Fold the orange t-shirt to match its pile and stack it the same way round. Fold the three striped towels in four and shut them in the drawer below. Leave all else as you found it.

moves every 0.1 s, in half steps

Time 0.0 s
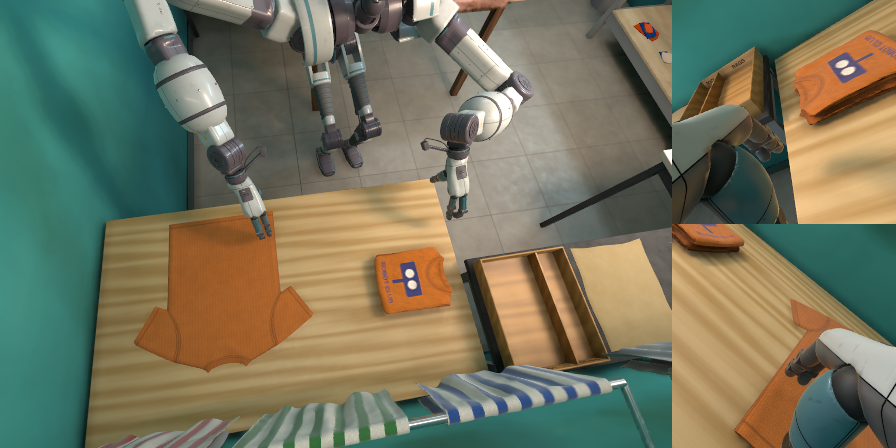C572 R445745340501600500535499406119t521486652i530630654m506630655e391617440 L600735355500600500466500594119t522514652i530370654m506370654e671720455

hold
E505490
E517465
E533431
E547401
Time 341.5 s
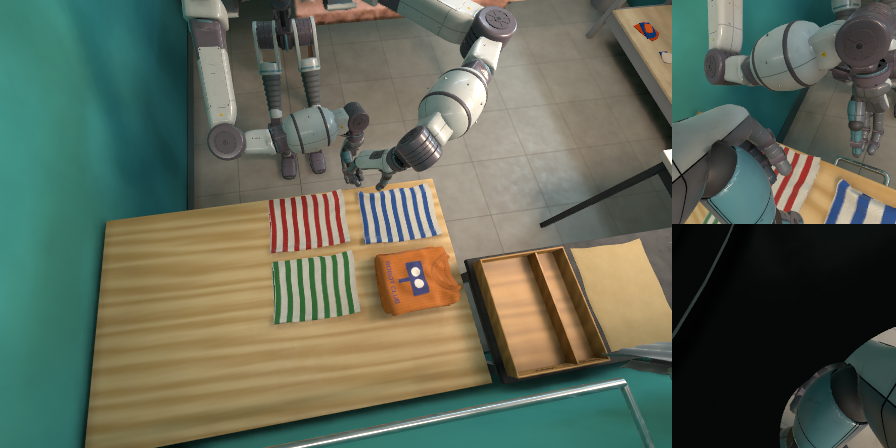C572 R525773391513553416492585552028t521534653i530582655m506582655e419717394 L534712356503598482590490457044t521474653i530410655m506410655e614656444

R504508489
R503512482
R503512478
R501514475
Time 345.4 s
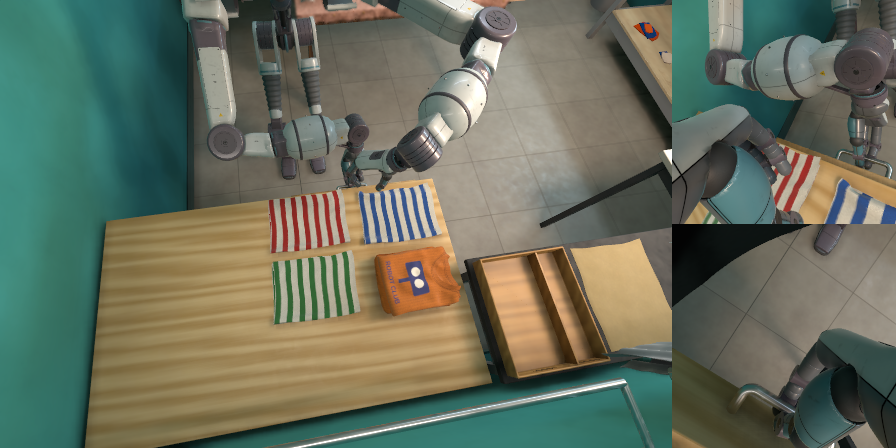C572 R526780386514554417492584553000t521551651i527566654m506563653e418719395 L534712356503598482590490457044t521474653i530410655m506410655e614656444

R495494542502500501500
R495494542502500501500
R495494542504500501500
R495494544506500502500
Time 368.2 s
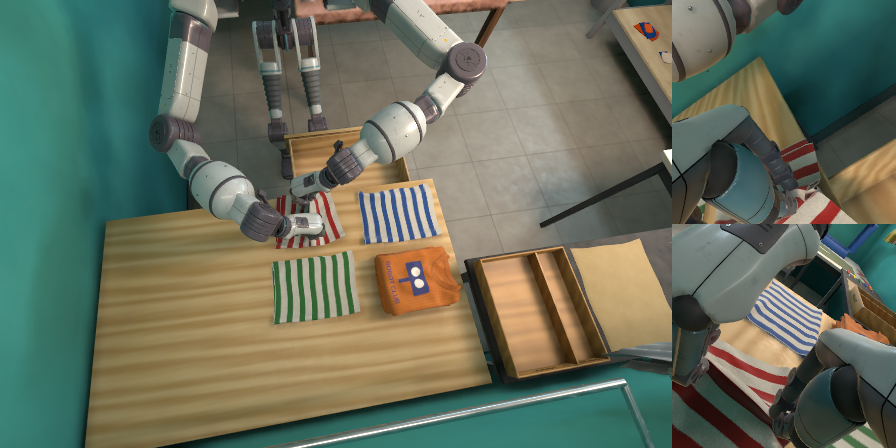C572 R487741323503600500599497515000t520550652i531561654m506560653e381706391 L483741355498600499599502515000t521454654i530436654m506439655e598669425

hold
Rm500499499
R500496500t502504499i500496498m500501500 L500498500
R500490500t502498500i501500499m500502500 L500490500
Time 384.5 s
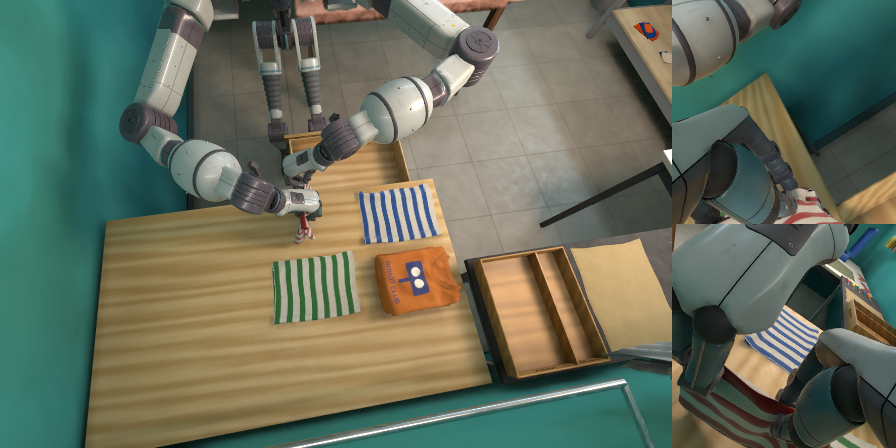C572 R483720334500600499599500515000t521545655i531564655m505563655e370691387 L479717362500600499599500515000t521454654i530436654m506439655e599657425

R463500564e442504526 L464502568
R465500565 L464502568
R466500563 L467502567
R466502563 L467502567
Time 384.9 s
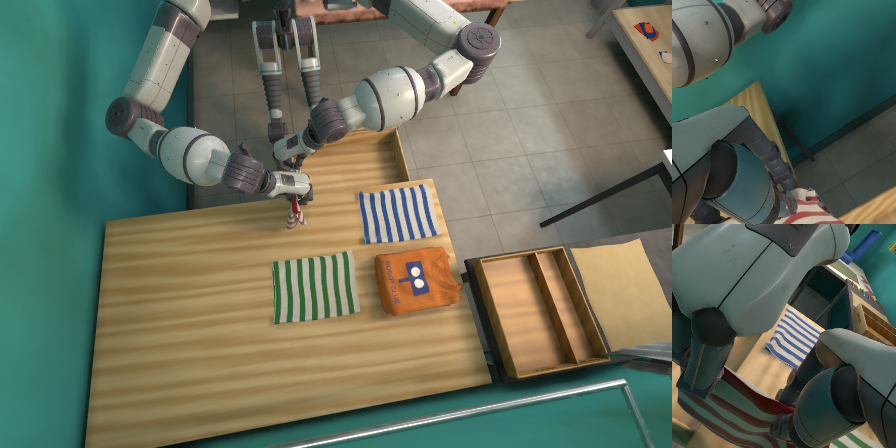C572 R477720347500600499599500515000t521545655i531564655m505563655e358692393 L472718375500600499599500515000t521454654i530436654m506439655e600655426

R467500561 L469500568
R466500563 L469502568e497492497
R468502563 L469502568
R465502565 L466504569
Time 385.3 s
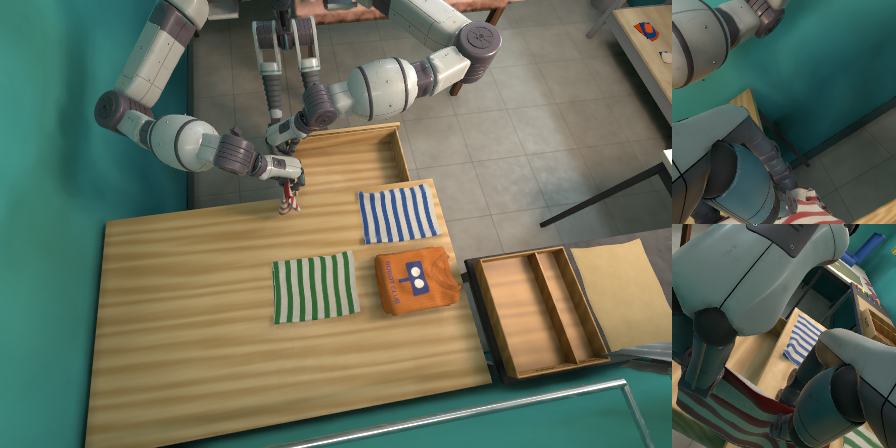C572 R470720360500600499599500515000t521545655i531564655m505563655e348693399 L466718388500600499599500515000t521454654i530436654m506439655e599654425

R464506568e449496537 L464506575
R463508572e446494540 L463510579
R464514575e448496540 L465514579
R466518571 L466518575
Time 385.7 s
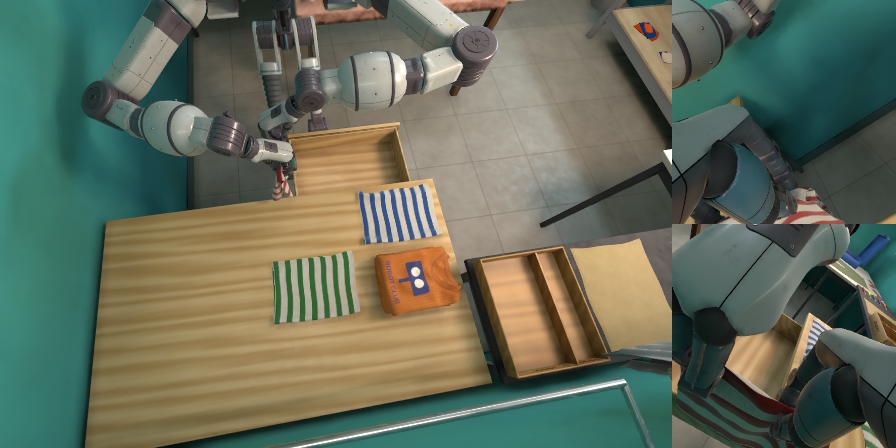C572 R463722375500600499599500515000t521545655i531564655m505563655e337693407 L458720402500600499599500515000t521454654i530436654m506439655e597655423

R472520556 L473520561
R479522540 L480522546
R489528522 L490530526e490512493
R496536507 L496536511e492518498
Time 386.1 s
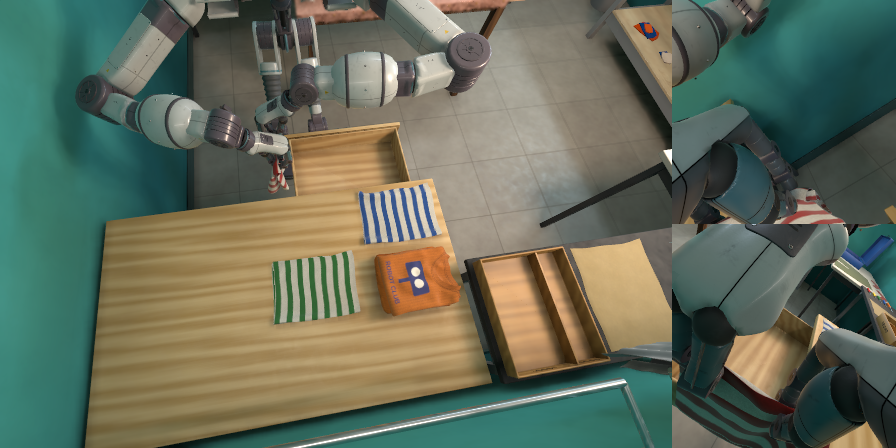C572 R459727382500600499599500515000t521545655i531564655m505563655e331694413 L455725410500600499599500515000t521454654i530436654m506439655e594658421

R500546500 L499546504e496526501
R501558498 L499558502
R501566498 L501566503
R499568497 L501568503
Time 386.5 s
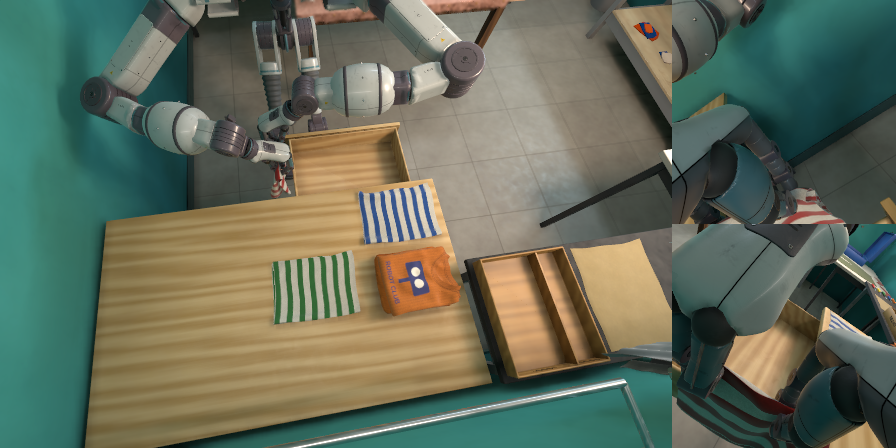C572 R459739382500600500599500515000t521545655i531564655m505563655e331697416 L455736410500600500599500515000t521454654i530436654m506439655e594664421

R500564500 L501566503
R500556500 L501558504
R501536498 L501538504e496518501
Le496504499
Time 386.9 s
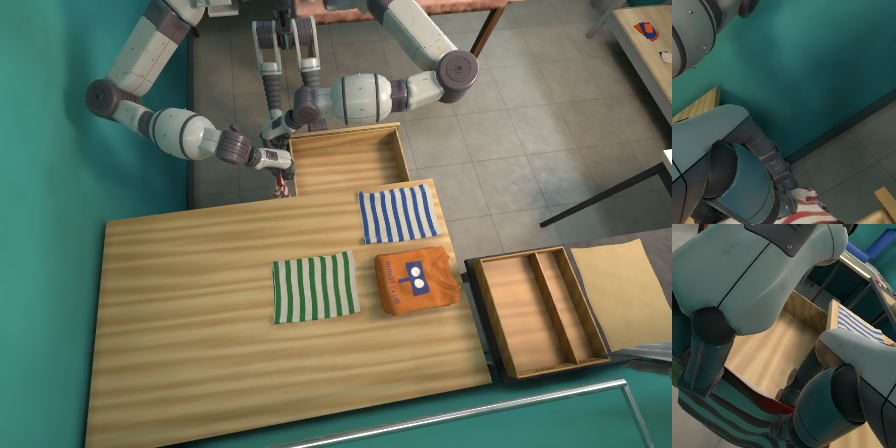C572 R459748382500600500599500515000t521545655i531564655m505563655e331702418 L455745410500600500599500515000t521454654i530436654m506439655e593672422

hold
hold
R501510498 L501512503
R504520499499500502500 L506522502
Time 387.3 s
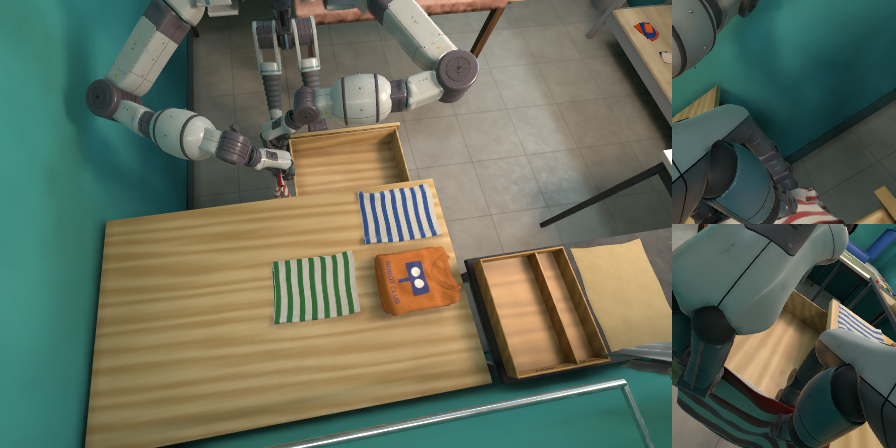C572 R460749382500600500599500515000t521545655i531564655m505563655e331702418 L455746410500600499599500515000t521454654i530436654m506439655e593672422

R515522500 L516524503
R529514503501500504500 L529516507501498503500
R541508504500500506500e539510470 L543510509501498504500
R551506505498500506500 L553510512500500506500
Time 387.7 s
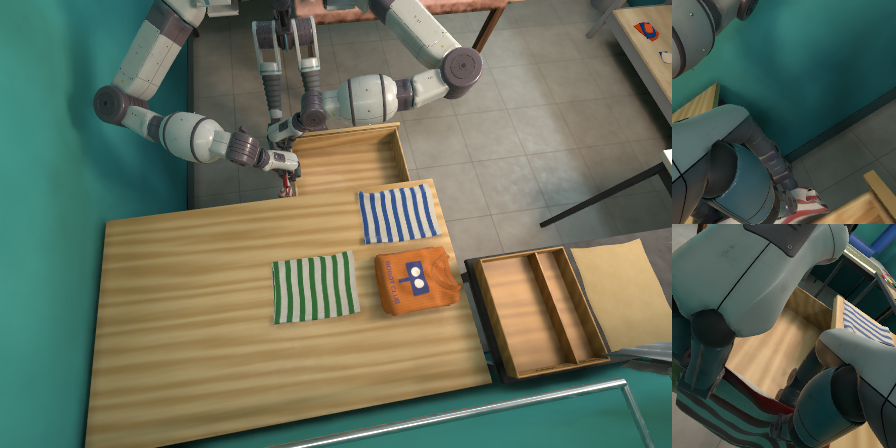C572 R465752383497600500599503515000t521545655i531564655m505563655e336705416 L461749411498600499599502516000t521454654i530436654m506439655e598673427

R553508506498500506500 L555510511
R550512507498500506500 L553512512501500504500
R541512502500500506500 L543514509501500504500
R533516502500500508500 L537520507500500506500e533498542
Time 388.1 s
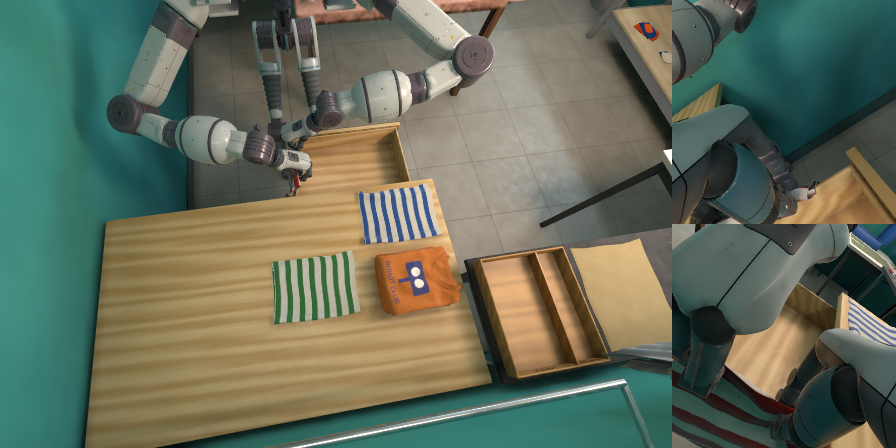C572 R474754385493600499599507515000t521545655i531564655m505563655e345708410 L470751412494600498599506515000t521454654i530436654m506439655e607672437

R527522502499498510500 L531526508500500506500e528504538
R523528501496498511500 L527532506500498508500e524508537
R521530500496500511500 L525536506500498508500
R520532502498500512500 L523538507499500510500
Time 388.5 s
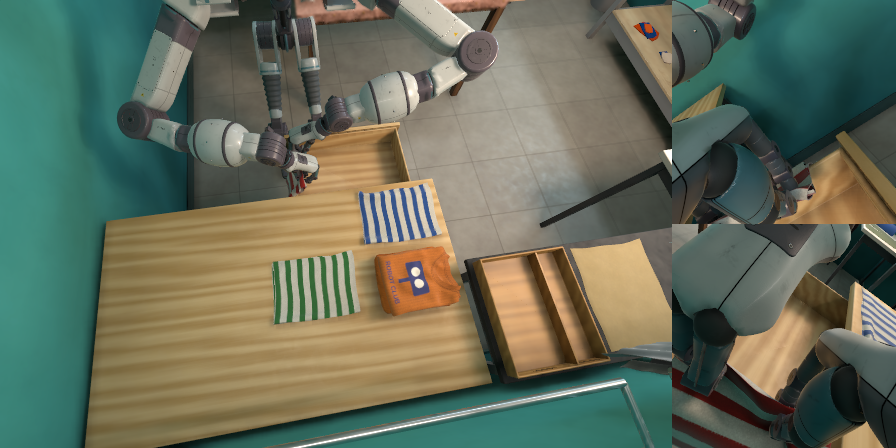C572 R479760385486599498598514515000t521545655i531564655m505563655e352711407 L475757413489599497598511516000t521454654i530436654m506438655e612673444

R519530500498500512500 L523538507499500510500
R518532501498500512500 L523538507501500511500
R517530499498500512500 L523538507501500509500
R516532501498500512500 L521538506500500508500
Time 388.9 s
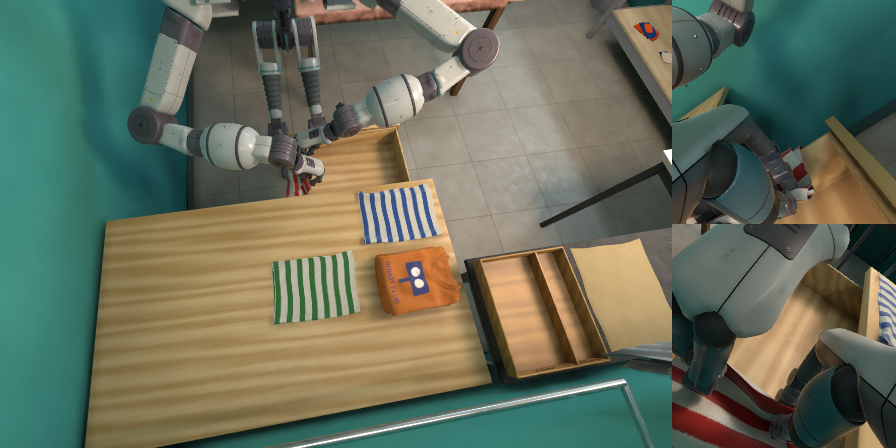C572 R482766386478597497596523515000t521545655i531564656m505563655e359713404 L479764414482598497597518515000t521454654i530436654m506438655e615675450

R517530499498500514500 L519538506499500510500
R517530499496500513500 L521538506499500510500
R519528500498500514500 L520536508501500511500
R519530500498500514500 L520536508501500511500
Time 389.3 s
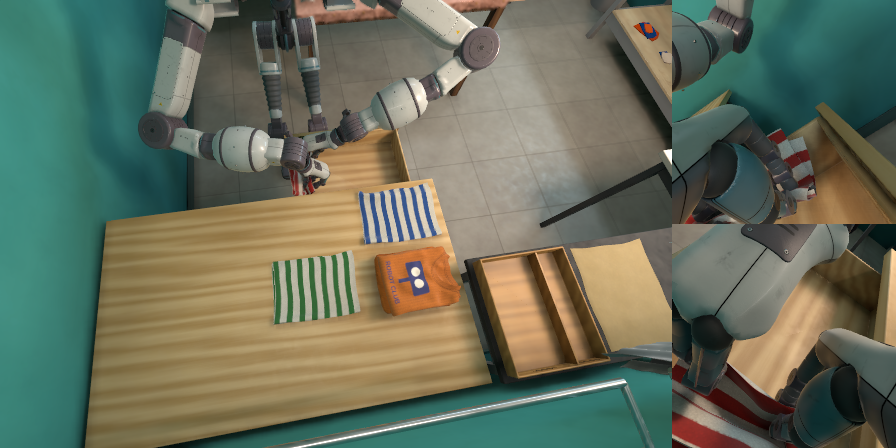C572 R485772386469595496594531514000t521545655i531565656m505563655e366715402 L483771414475597495596525515000t521454654i530436654m506438655e617676454

R519528500498500514500 L521536506501500511500e509508519
R519528500498498514500 L523534507499498510500e511518531
R521524500498498514500 L523530507499498510500e513534546
R523520501498500514500 L522528509499500510500e514544557
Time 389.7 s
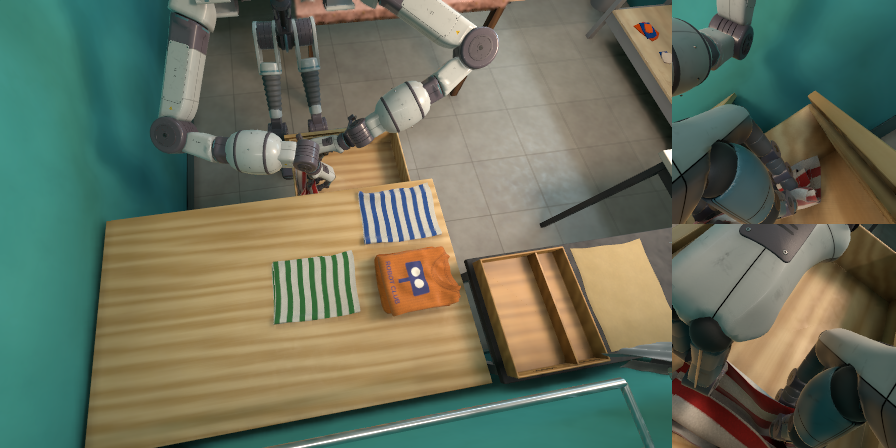C572 R489778387460592494590540514000t521545655i531564656m505563655e375717399 L487777414468595494594532515000t521454654i530436654m506438655e619680460

R525514501496500511500 L525524508501500511500e513544560
R525514501497500510500 L524520510500500508500
R525514499499500510500 L527518508500500506500
R527512500500500508500 L527516508500500506500
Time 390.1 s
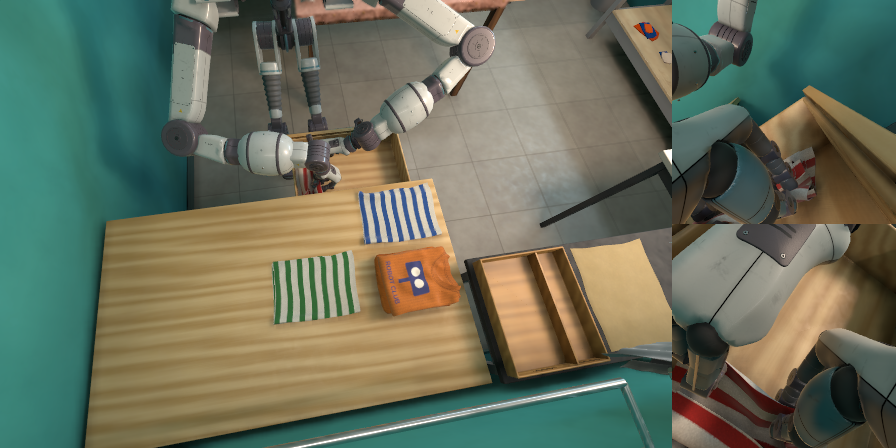C572 R493780388454589493587547513000t521545655i531565656m505563655e384718398 L491780415463593493592537514000t521454654i530436654m506438655e621687470

R529510501500500508500 L531516509500500506500
R530506503498500508500e544496486 L531512509500500506500
R525504501498500508500 L527508508500500506500
R519502500498498506500 L520506508501500504500
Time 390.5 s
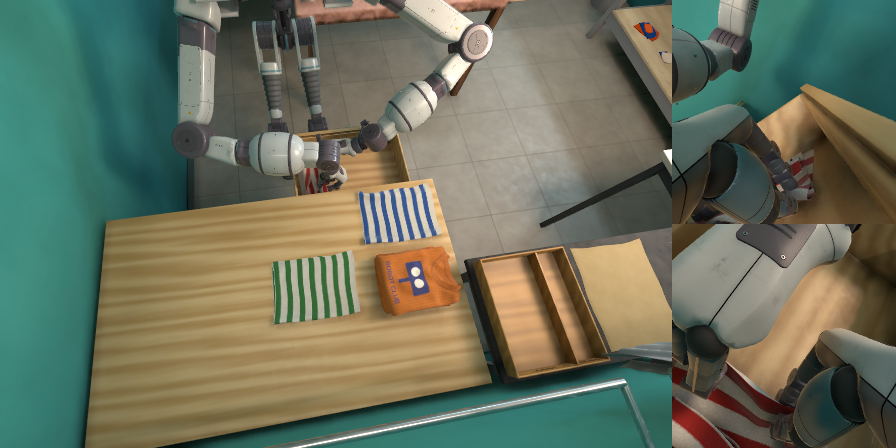C572 R498782389450586492585551513000t521545655i531565656m505563655e392718396 L497781416459591493590541514000t521454654i530436654m506438655e623691479

L511504505501500503500
R505498497
L501504504
hold
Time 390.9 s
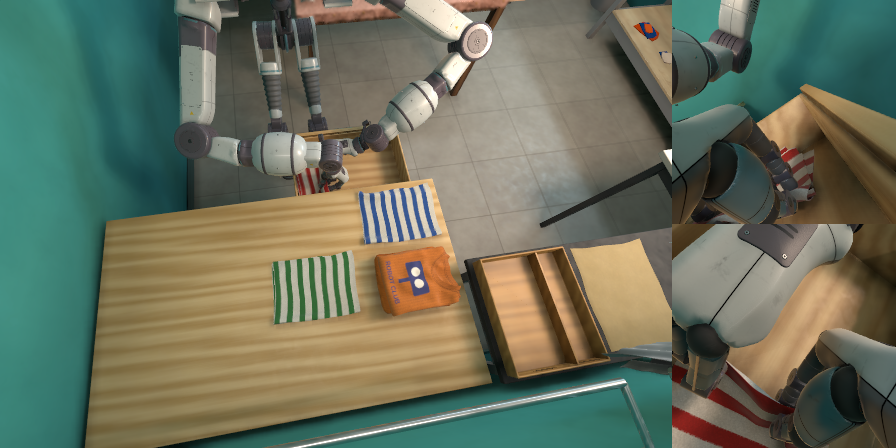C572 R499782389449586492585551513000t521545655i531565656m505563655e394718395 L497782416459591493590542514000t521454654i530436654m506438655e623691481

hold
hold
R503498497501500498500 L504502501501500496500
R508498496501500496500 L509502497502500492500
R511498497502500494500 L513500498502500492500
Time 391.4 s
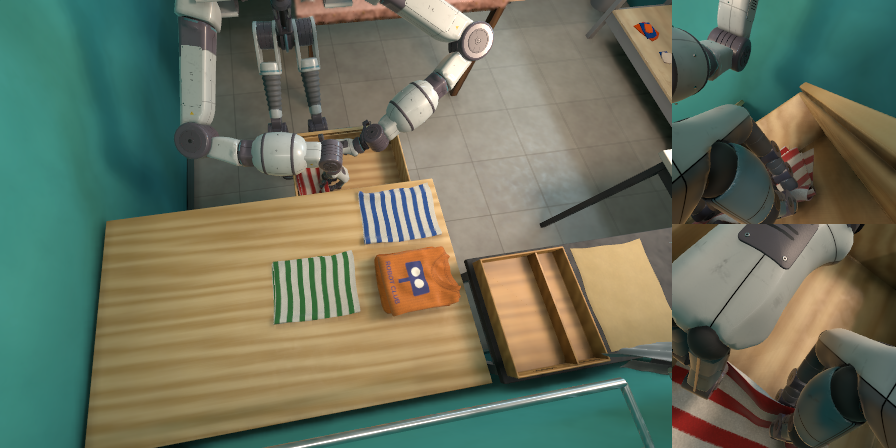C572 R500782389450586492585550513000t521545655i531564655m505563655e394718395 L498782416461592493591540514000t521454654i530436654m506438655e623690480

R511498499 L513502500504500495500
R506500500501500498500 L508502502503500497500
L503502503
hold
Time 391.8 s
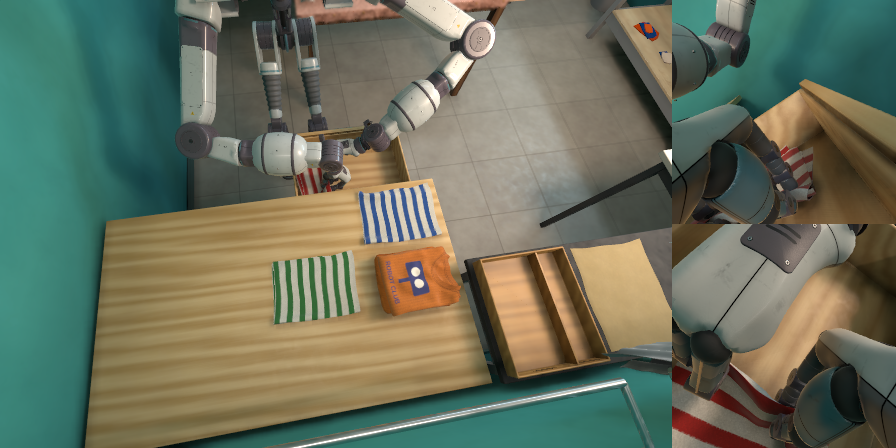C572 R502782389452587492586549514000t521545655i531564655m505563655e394719396 L500782416463593494592538514000t521454654i530436654m506438655e624688479

hold
hold
R503496499501500498500t501518494i499490496m501496497 L504500501t502486495i499507497m500504497
R504494499501500496500t501507497i499500499m500505499 L506498502t501496497i499498499m500495499
R504494499502500492500t500495498i499510500m500514500 L508498502501500496500t501506499i500487500m500486500
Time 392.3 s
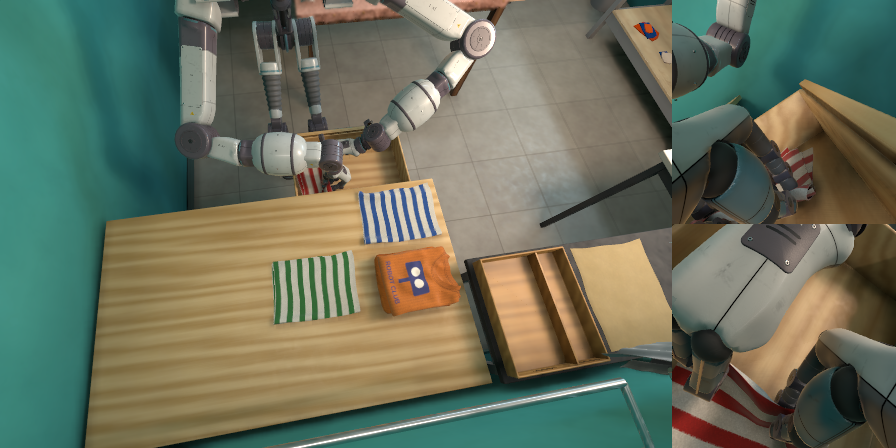C572 R502781389453588492587547514000t521544655i530564655m506564655e394719396 L500781416463593494592538514000t521454653i530435654m506437654e624688480

R504496499503500490500t500491499i499516501m500514500 L508498502500498492500t501510500i500485500m500483500
R506498500502500488500t500490499i500518499m500513500 L508496500501498490500t500512501i500486500m500485500e504470480
R511498504502500486500i500510499m500506500 L510496503503500490500t500507501i500494501m500493501
R515498505502500486500t500498500i500502499 L512498502503500490500m500498501
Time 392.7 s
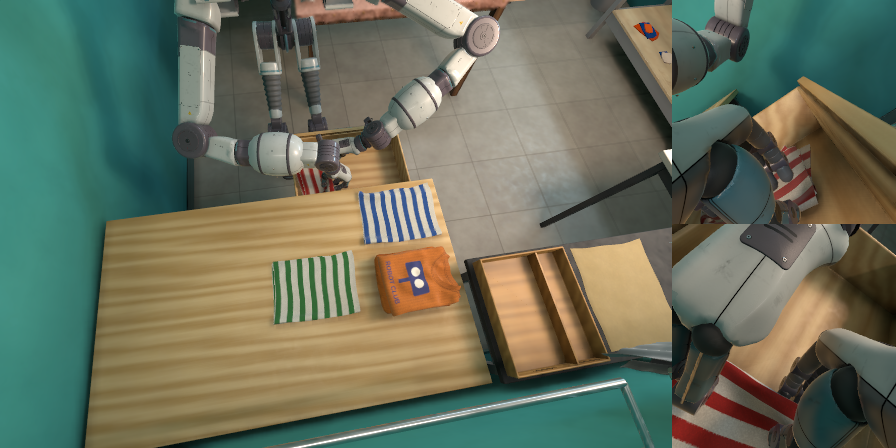C572 R504781389460592494590540514025t521536653i530581655m505580654e391720397 L502781416468595494594532515025t521464653i530419654m506419654e625683477

R518498503502500486500 L516500501501500490500t500500501
R522498503502500486500 L520500502501500490500t500499500
R524500503503500484500 L522498505502500488500
R528500504503500484500 L524498503504500489500
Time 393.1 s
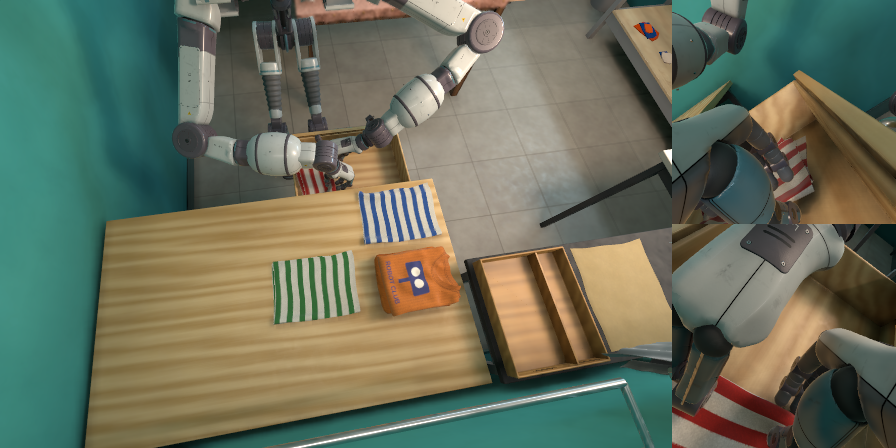C572 R509780390470595495594531515024t521535653i530580655m505580655e390722399 L506781417475597495596525516024t521464653i530420655m506419655e626679476

R528500504503500484500 L526498504503500490500
R532498506503500484500 L528500504503500490500
R532498506503500484500 L528498504501500490500
R528494504500500485500 L526494504501500490500
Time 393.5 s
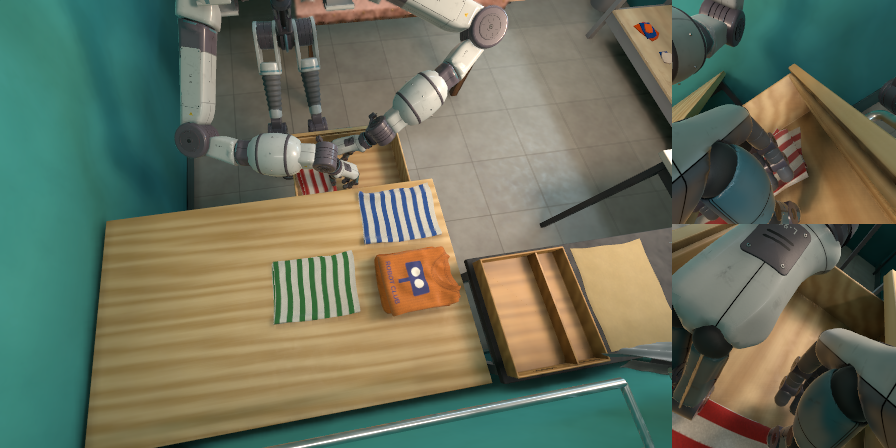C572 R515780391480598497597520516024t521535653i530580655m505580655e391725401 L512781418482598497597518516024t521464653i530420655m506419655e627676477

R524488503500500485500 L524488503501502490500e506474502
R522478503503500484500 L518476503502502488500
R516468503503500484500 L512466502502500486500
R510456503503500484500 L508454502503500484500
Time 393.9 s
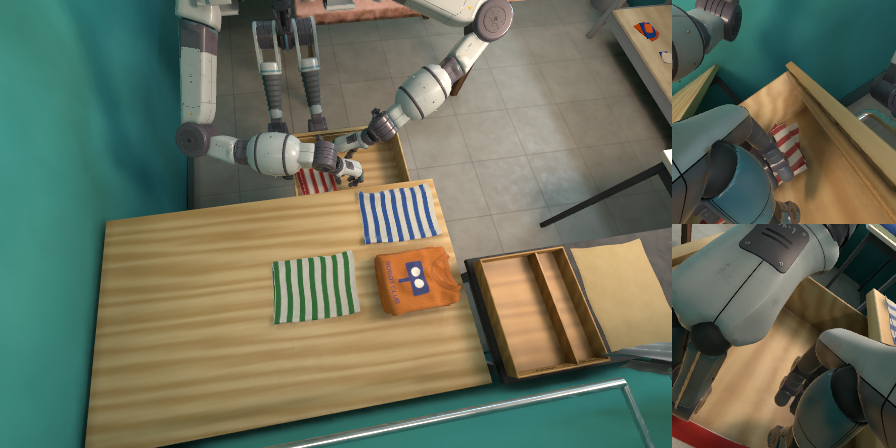C572 R520776391490599499598510516024t521535653i530580655m505580655e390726403 L516777419490599498598510516024t521464653i530420655m506419655e628670478

R503444503502500486500 L504444499503500484500
R501438498502500486500e480486492 L501438498502500486500
R500442500502500488500 L498442499504500489500
R498464499 L498462499
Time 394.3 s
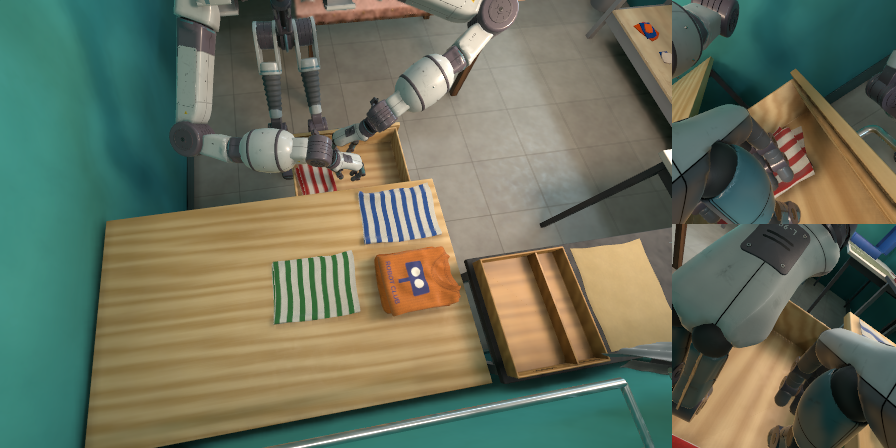C572 R521765392500600500599501516024t521535653i530580655m505580655e386724402 L517765419499600499599501516024t521464653i530420655m506419655e629665478

R500486500
L500500500
hold
hold
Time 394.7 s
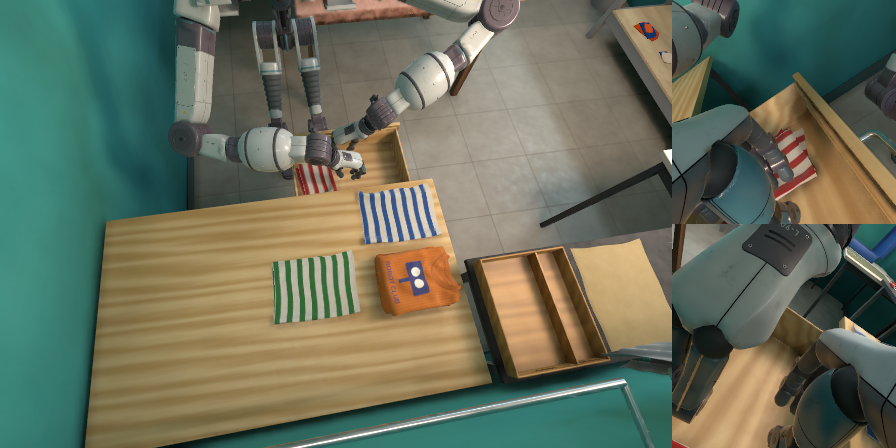C572 R521763392500600500599500516024t521535653i530580655m505580655e386724401 L517763419500600500599500516024t521464653i530420655m506419655e629665478

R498484499t500497500i500503500m500503500 L512482502t500503500i500497500m500497500
R498470499t500494500i500507500m500507500 L529466503499500502500t500507500i500494500m500494500
R496454499501500498500t500490500i500510500m500510500 L546450501t500510500i500491500m500491500e516470555
R497450501t500489500i500511500m500511500 L554446502t500511500i500490500m500490500e518464562
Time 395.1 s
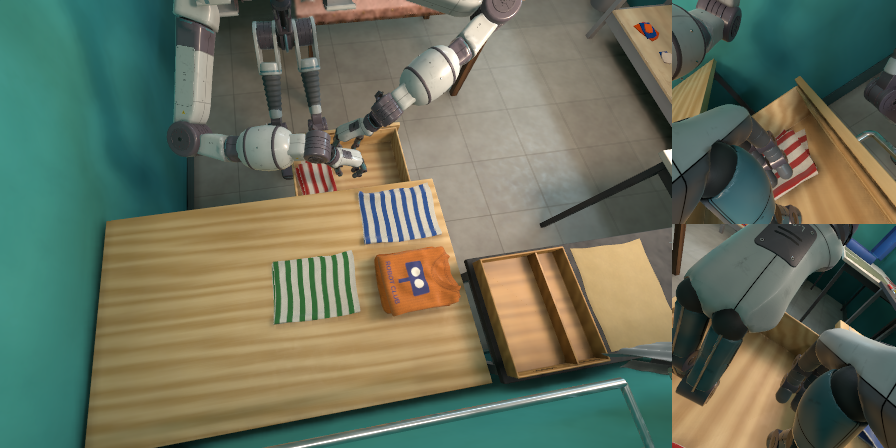C572 R521758392501600500599499516036t521530653i530587655m505587655e385722400 L522757419499600499599501516036t521470653i530414655m506414655e631662485

R497450497501500496500t500489500i500511500m500511500 L561446498499500502500t500511500i500489500m500489500
R497458497t500489500i500511500m500511500 L564454497501500503500t500511500i500489500m500489500
R495464494t500489500i500511500m500510500 L573462493t500511500i500489500m500489500
R495468494i500507500 L578466491t500508500
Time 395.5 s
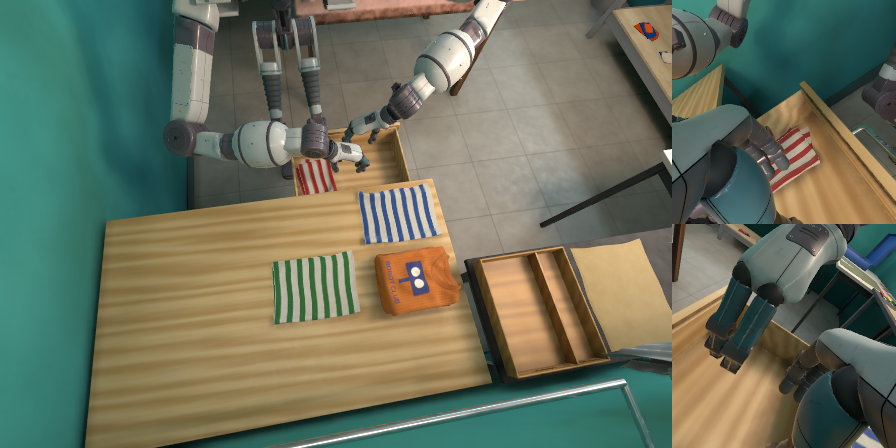C572 R520749391503600500599497516064t521516653i530601655m505601655e385719398 L535747419498600499599502516064t521484653i530400655m506400655e633657498

R496472492 L586472485
R497476491 L588474481
R496478486 L589476477
R496480484 L584480473
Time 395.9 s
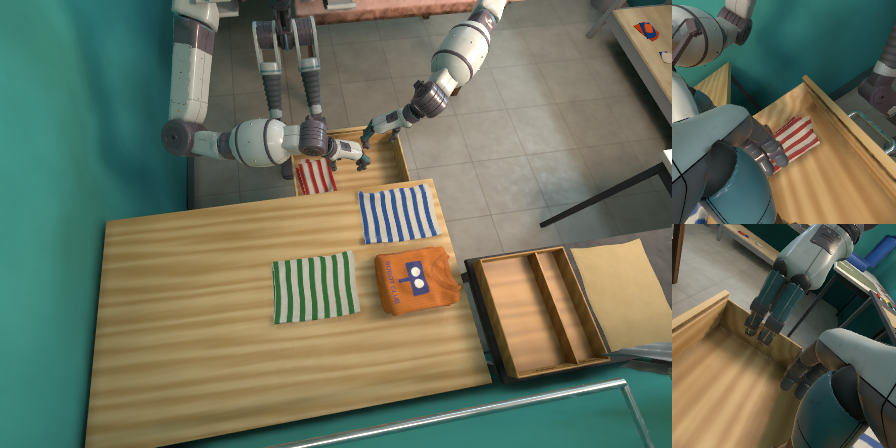C572 R519744389502600501599497516071t521512653i530604655m505604655e384717396 L552742415498600499599503516071t521488653i530396655m506396655e634654508

R498482485 L573484466
R500486485 L562486461
R501490484 L550488453
R503490482 L539492447
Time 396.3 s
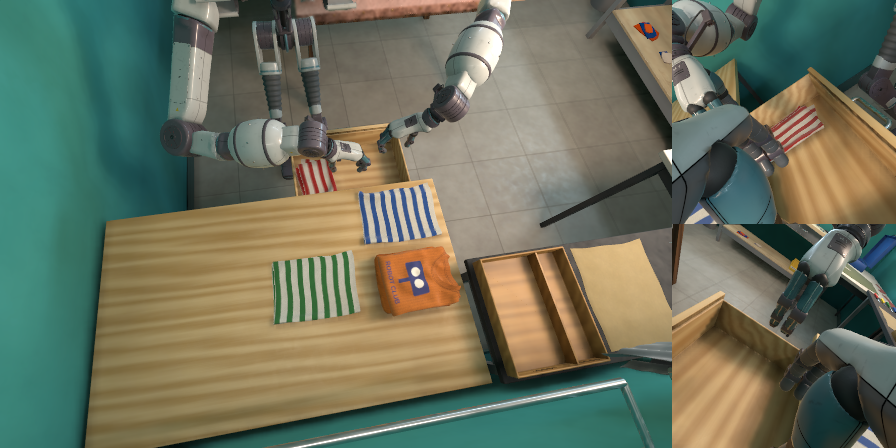C572 R519741386502600501599498516071t521512653i530604655m505604655e385715395 L565739408498600499599503516072t521488653i530396655m506396655e634654508

R506490481 L535492435e498496451
R506492481 L535492427e497492443
R507494477 L534492418
R509496478 L530496415
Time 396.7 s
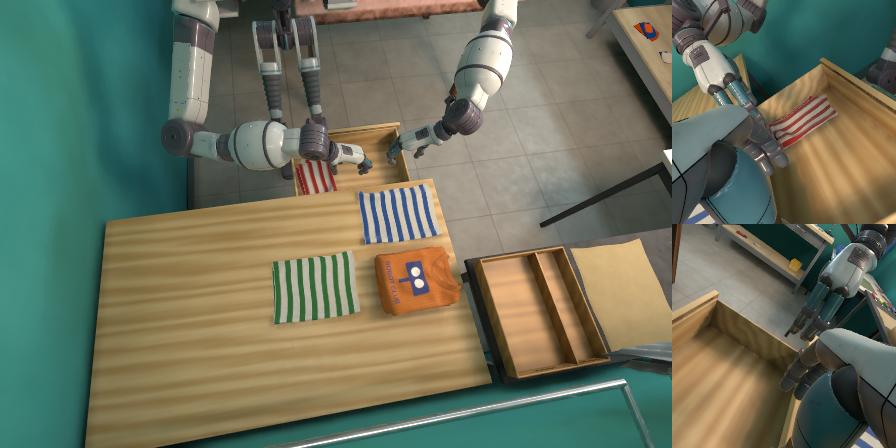C572 R520739382502600501599498516071t521512653i530604655m505604655e387714394 L572737394498600500599502516072t521488653i530396655m506396655e633653496

R512494474 L527496412
R512498474 L525498413
R516498474 L516498413
R523500472 L511500411e480500423
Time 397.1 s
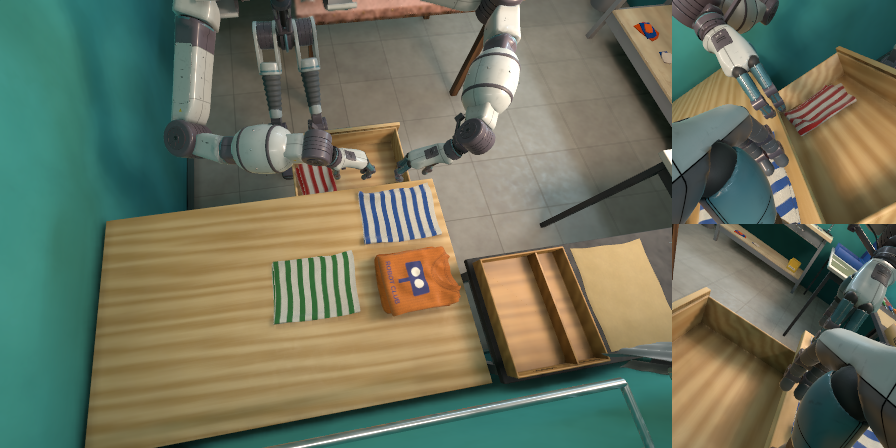C572 R523738377502600501599498516071t521512653i530604655m505604655e390712392 L577736377498600500599502516072t521488653i530396655m506396655e631655481

R535500469 L505502409e475500417
R548502467 L500502406e470502413
R560504468 L493506408e467508417
R568506471 L490506411e465508418
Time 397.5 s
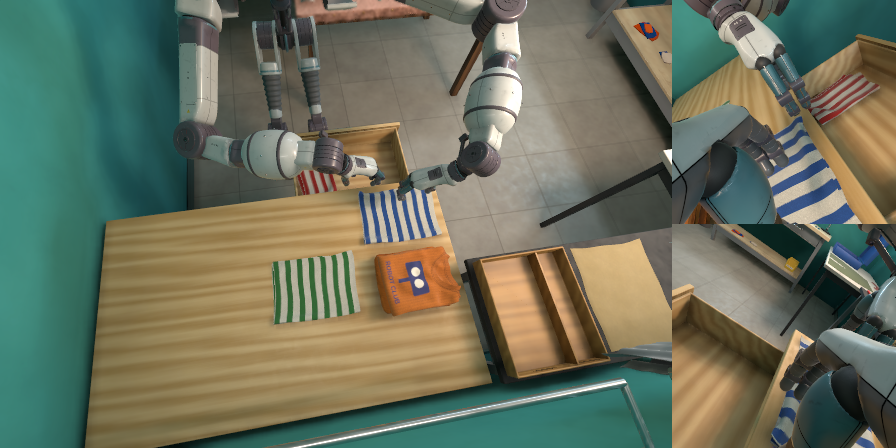C572 R532738371502600501599498516071t521512653i530604655m505604655e400711390 L577737358498600500599502516072t521488653i530396655m506396655e625656464

R571506474 L487508421e465508429
R572504476 L483506432e468508440
R572508483 L481510446e472508449
R575512488 L479516458
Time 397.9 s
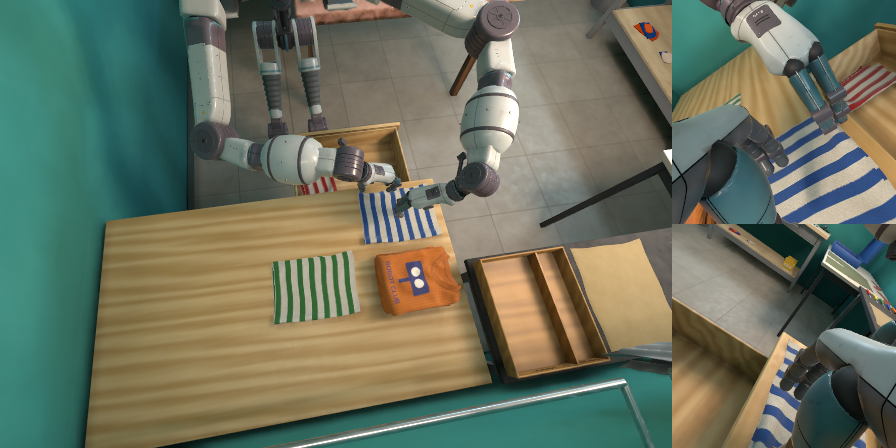C572 R546740366502600502599498516071t521512653i530604655m505604655e415709388 L575738344498600500599502516072t521488653i530396655m506396655e618658450

R580516491 L477522466
R580518493 L476528470
R568518498e561492504 L479526479
R551514499 L483520488
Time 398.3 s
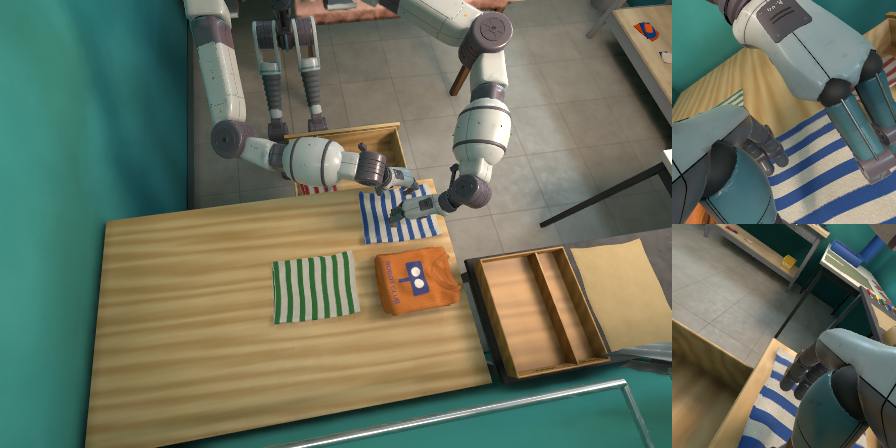C572 R562743365502600502599498516071t521512653i530604655m505604655e430707389 L570743338498600500599502516072t521488653i530396655m506396655e614661444

R527508500
L496502501
R500500500
hold
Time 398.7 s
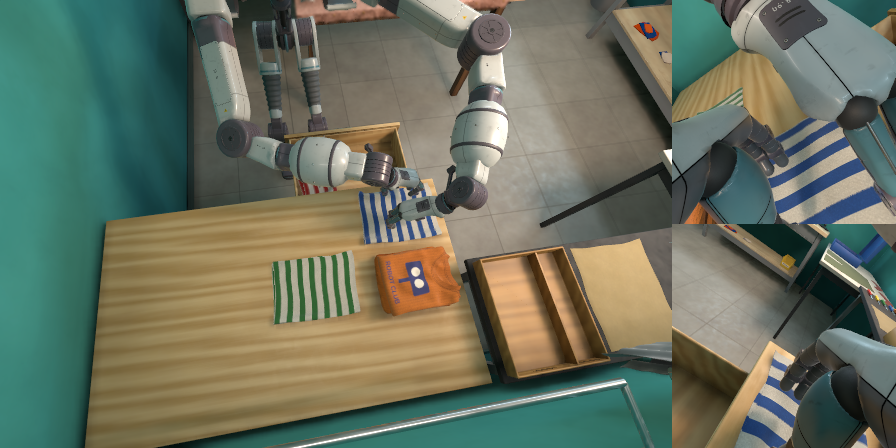C572 R565744365502600501599498516071t521512653i530604655m505604655e433707390 L569744337498600500599502516072t521488653i530396655m506396655e613661443

hold
hold
R500508500 L500508500
R500514500 L500514500
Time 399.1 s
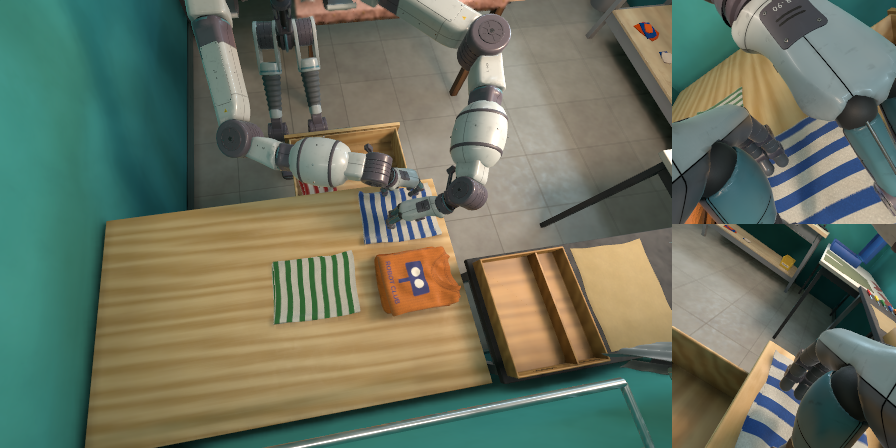C572 R565745365502600501599498516071t521512653i530604655m505604655e433707390 L569745337498600500599502516072t521488653i530396655m506396655e613661443

R502522501 L500522500
R503526499 L502526501
R502530501 L502530501e495508494
R502528501 L502528501
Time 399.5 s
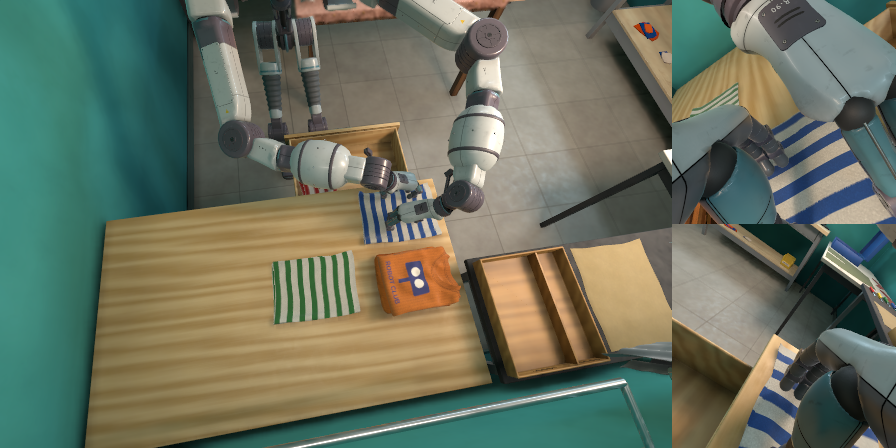C572 R566751365502600501599498516071t521512653i530604655m505604655e433709391 L569751337498600500599502516072t521488653i530396655m506396655e613664443

R502522501 L500522500
R502516501 L499518502
R502510501
R500506500
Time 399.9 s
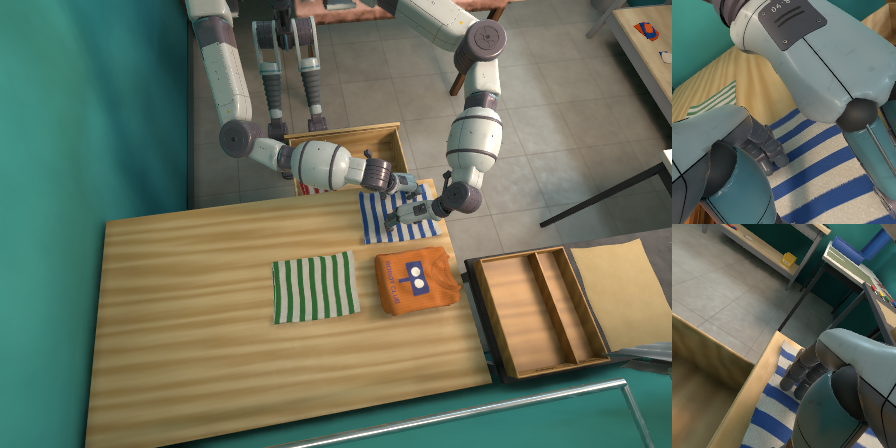C572 R566753365502600501599498516072t521512653i530604655m505604655e434710392 L569753338498600499599502516072t521488653i530396655m506396655e612665442

hold
Lt501500500
Rt501500500
Rt500506500i500497500m500496500 Lt501494500i500502500m500504500
Rt500507500i500495500m500495500 Li500504500m500505500
Rt500506500m500495500 Lm500505500
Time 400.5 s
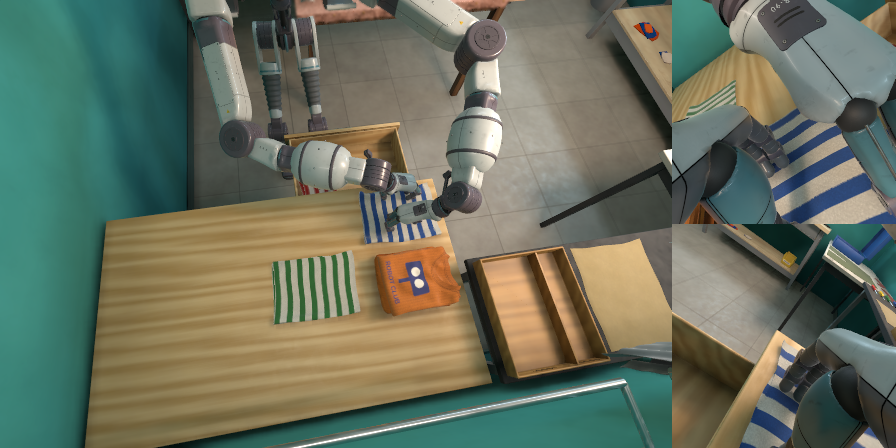C572 R566753365502600500599498516065t521515653i530601655m505600655e434710392 L569753337499600499599501516066t521486653i530399655m506399655e612665442

Rt500505500i500495500m500495500 Li500504500m500506500
Rt501504500i500495500m500495500 Lt500496500i500505500m500506500
Rt501504500i500495500m500495500 Lt500496500i500505500m500506500
Rt501505500i500495500m500495500 Lt500496500i500506500m500506500
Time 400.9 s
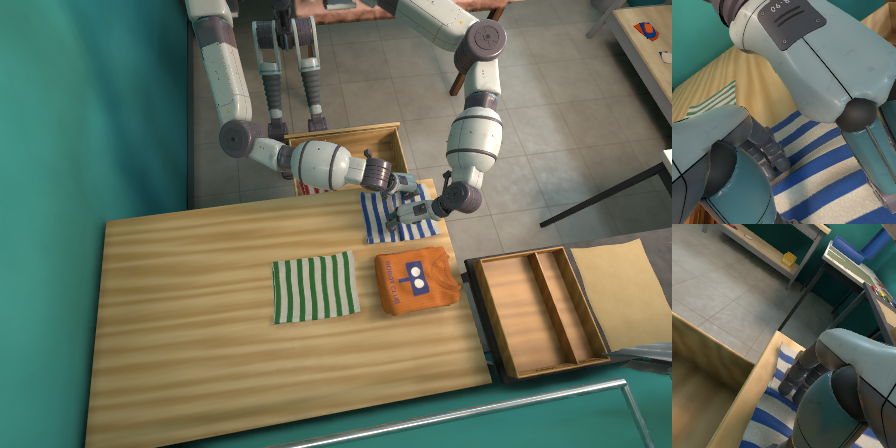C572 R566753365502600500599498516057t521517653i530596655m505594655e434710392 L569753338499600499599501516058t521484653i530404655m506406655e612665442

Ri500495500m500495500 Lt500495500i500506500m500506500
Rt500505500i500494500m500495500 Li500507500m500506500
Rt500505500i500494500m500495500 Lt500495500i500507500m500506500
Rt500505500i500494500m500495500 Lt500495500i500507500m500506500
